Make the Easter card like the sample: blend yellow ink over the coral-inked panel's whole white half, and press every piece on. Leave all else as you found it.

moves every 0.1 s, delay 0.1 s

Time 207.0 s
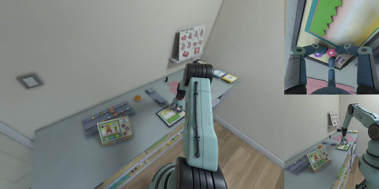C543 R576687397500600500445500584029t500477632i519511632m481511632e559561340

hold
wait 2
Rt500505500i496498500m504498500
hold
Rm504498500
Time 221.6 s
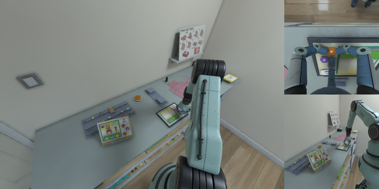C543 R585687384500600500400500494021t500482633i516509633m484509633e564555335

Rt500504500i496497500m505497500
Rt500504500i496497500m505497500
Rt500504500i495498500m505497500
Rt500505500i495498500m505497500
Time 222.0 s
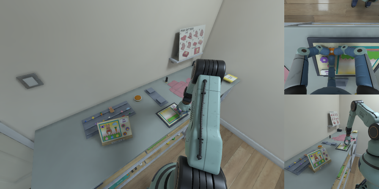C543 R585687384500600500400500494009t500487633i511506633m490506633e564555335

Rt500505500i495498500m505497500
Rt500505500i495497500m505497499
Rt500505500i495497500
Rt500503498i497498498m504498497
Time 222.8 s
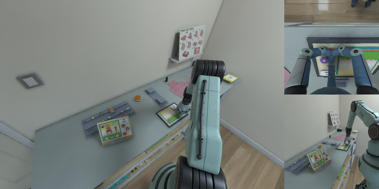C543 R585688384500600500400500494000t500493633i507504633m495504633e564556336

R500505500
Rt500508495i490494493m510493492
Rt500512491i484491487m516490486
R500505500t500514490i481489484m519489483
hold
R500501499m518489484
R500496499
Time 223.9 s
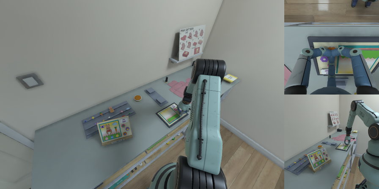C543 R585686384500600500400500494000t500494632i506503632m495503633e564555335

hold
R500498500t500511491i485492486m515491485
R499495500t500500496i496498493m504497493
R492488501500502500500t500488500i509505499m490506499
R481482502500506500500t500483502i514508501m485509500
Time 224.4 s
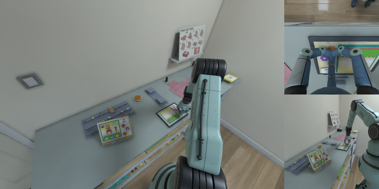C543 R583683384500600500400500495000t500491630i507503630m494503631e563553334

R462487504499512500500m487509502
R446496506499518500500t500493501
R438500507500521500500m497502501
R437500507500521500500t500500499i501501500
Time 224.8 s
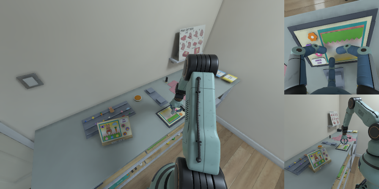C543 R562680387500600500402500519029t500477633i520511633m481512633e550549334

R436500506500521500500
R436500507500522500500t500501500i499500500m500499500
R436500507500522500500
R436501507500522501500
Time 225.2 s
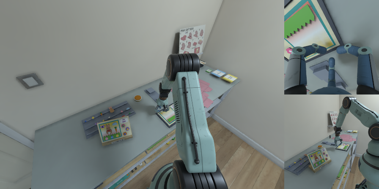C543 R534680390501600499413501550029t500478633i519511633m481511633e534550335

R437501507501522501500
R437500505500522501500
R436500502500521501500
R436500498500522500500
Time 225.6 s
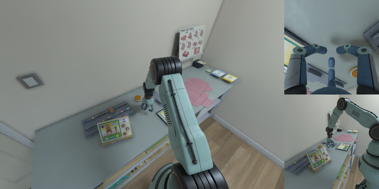C543 R505680392500600499434501575028t500478633i519511633m481511633e519554335

R436499493501523500500
R437500488501522501500
R439500483500521501500
R440500479500522501500
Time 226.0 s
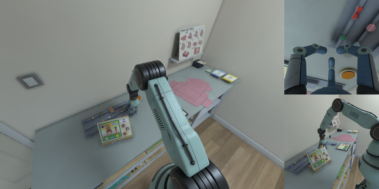C543 R477680387500600499463501593028t500478633i519511633m481511633e504557331

R440499477500522501500
R441499476500521500500
R441500476500522500500
R441500476500522501500
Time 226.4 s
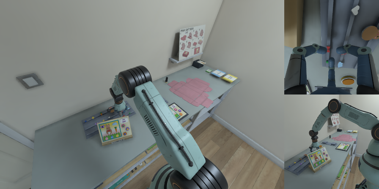C543 R450680376500600500495500600028t500478633i519511633m481511633e490560325

R441499476500521501500
R440499476500521501500
R441500476500521500500
R444500477501521500500
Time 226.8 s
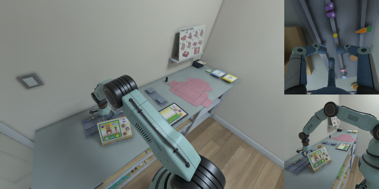C543 R424679365500600499527501596028t500478633i519511633m481511633e477568318

R456500482501517501500
R468500487500512501500
R484500494500506501500
hold
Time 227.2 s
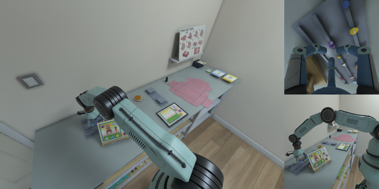C543 R410679359500600500545500589028t500478633i519511633m481511633e471575313

hold
hold
R500500500
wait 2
R500509500
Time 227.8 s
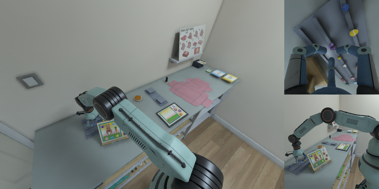C543 R409679359499600500545500589028t500478633i519511633m481511633e471575313

R500518500500501499500
R500519500
R500514500
R500508500
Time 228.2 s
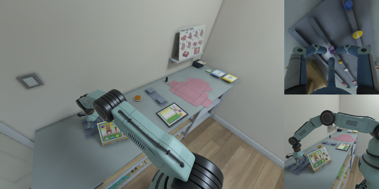C543 R409686359500600500546500589028t500478633i519511633m481511633e469580314

hold
hold
Rt500505500i496498500m504498500
hold
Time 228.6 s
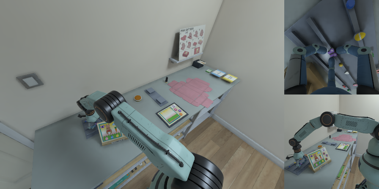C543 R409687359500600500546500589026t500479633i518510633m482511633e469581314

Ri496498500m504497500
Rt500505500i496497500m504497500
Rt500505499i496497500m504497500
Rt500505499i496497500m500500499
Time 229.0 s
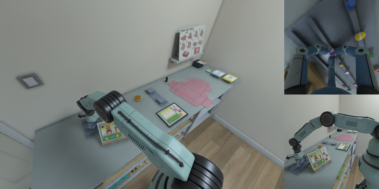C543 R409687359500600500546500589017t500483634i514508633m486508633e469580314

Rt500504498i500500499m500500499
Rt500503497i496498497m504498497
Rt500505496i494497496m506497497
R500499501
R500498501
R499496501i494497496
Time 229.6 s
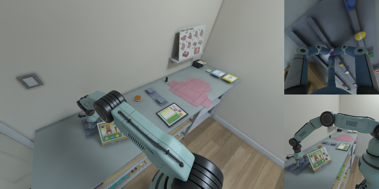C543 R409686359500600500546500589016t500484633i514508633m487507632e469580314

R501493500t500502499i496497497m503499499
R505485501
R511479504
R527482510i495498497
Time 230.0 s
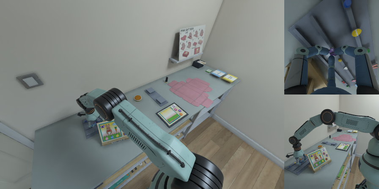C543 R412681360500600500546500589015t500484633i514508633m487507633e471574314

R544490516
R554496520499500500500
R557499521
R558500521
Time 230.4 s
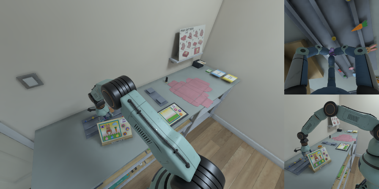C543 R434678368500600500546500589015t500484633i514508633m487508633e482562319

R559500521
R558499520
R558499520
R558500518
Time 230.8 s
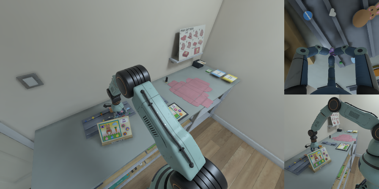C543 R460678377500600500546500589015t500484633i514508633m487508633e495555325

R559500515
R560500512500499499500
R561500510
R561500506i495497496m504499498
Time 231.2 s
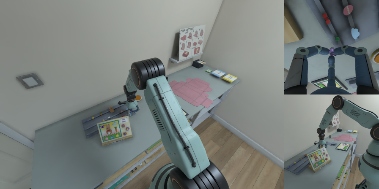C543 R486678383500600500545500589015t500484633i514508633m487508633e509551329

R561500504500500500500t500501499
R561500502
R562500502
R562500502
